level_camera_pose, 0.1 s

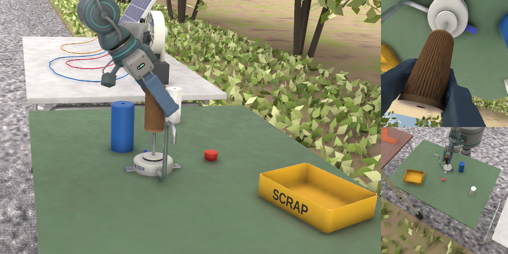R -43 306 1128, 55 80 23, -38 0 92, 42. Camera 1250, 2 30 95, 100 -6 0
R489577532555580523462500592042

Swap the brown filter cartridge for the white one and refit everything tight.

R489570532555580523462500592033
